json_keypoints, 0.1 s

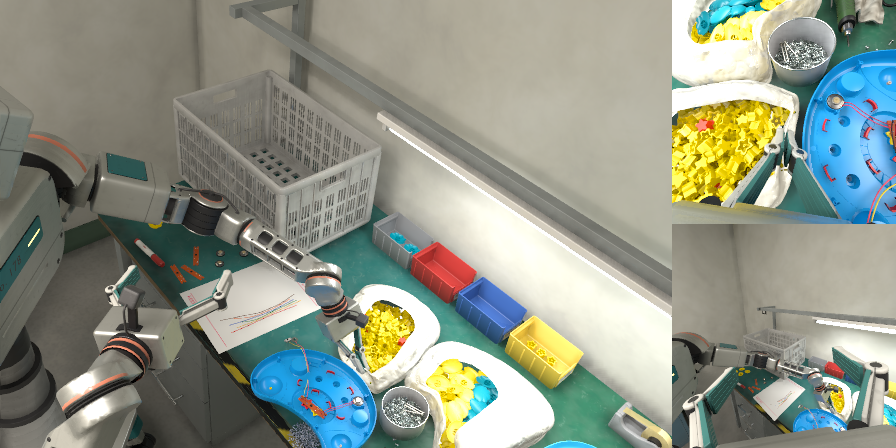R 479 -119 610, 12 98 -13, 98 -9 20, 144. L 816 188 34, 46 -21 -86, -73 -65 -22, 1. Camera 710 -816 1346, 0 76 -65, 99 8 9
{"right": {"points": [464.7, -236.7, 625.9, 399.1, -111.0, 594.3, 559.1, -126.2, 626.3]}, "left": {"points": [761.0, 213.7, 137.7, 808.2, 181.4, 31.7, 823.3, 195.0, 36.4]}}

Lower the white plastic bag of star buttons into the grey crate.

{"right": {"points": [465.0, -236.6, 625.8, 399.4, -110.9, 594.2, 559.4, -126.1, 626.2]}, "left": {"points": [761.3, 213.9, 136.9, 807.2, 180.4, 30.5, 825.2, 196.5, 36.0]}}
